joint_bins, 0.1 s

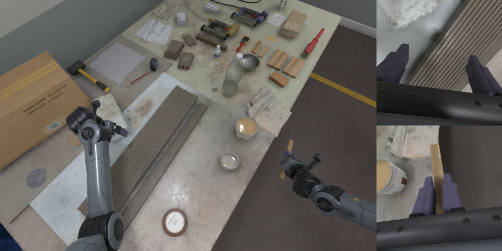R joints 40 70 -98 101 17 -45 -70, 460 -447 161, 69 -25 -68, -47 -87 -17, 17. L joints 19 -3 14 85 32 -94 131, 548 326 207, 19 -13 -97, -8 -99 12, 94. Torso joints 638. Base. Head 0 64. Camera 222 0 950, 44 0 -90, 0 -100 0

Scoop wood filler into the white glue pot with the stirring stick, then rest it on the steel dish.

130 130 128 123 125 131 121 0 128 128 128 128 128 128 128 255 128 128 128 128 128 128
